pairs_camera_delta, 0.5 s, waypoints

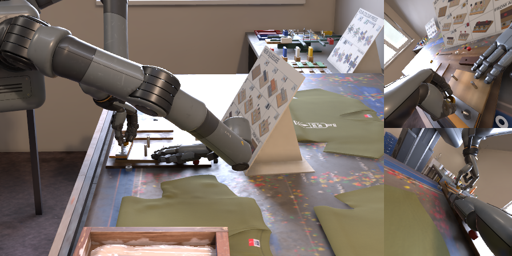R -25 136 1746, -24 85 46, -79 -45 42, 29, tips 58 103 74, 33 143 96, 6 153 101, -22 144 97. L -190 30 1810, -1 95 32, -52 26 -81, 19, tips 17 -29 123, 25 -63 124, 6 -65 125, -13 -42 57. Base. Camera 657, 0 -95 -32

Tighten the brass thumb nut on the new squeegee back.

R: position x=+1 y=+4 z=+0 rotation rx=-0.9 ry=+0.3 rz=-1.0 grip=-15 index index_x=+0 index_y=-1 index_z=+0 middle middle_x=-1 middle_y=-12 middle_z=+10 ring ring_x=+0 ring_y=-1 ring_z=+0 | L: position x=-1 y=-9 z=-2 rotation rx=+0.7 ry=-55.5 rz=-18.8 grip=+4 thumb thumb_x=+0 thumb_y=+2 thumb_z=+0 index index_x=+0 index_y=-3 index_z=+0 middle middle_x=+0 middle_y=-2 middle_z=+0 ring ring_x=+0 ring_y=+2 ring_z=+7 | base forward=+0 left=+0 turn_left=+0.0
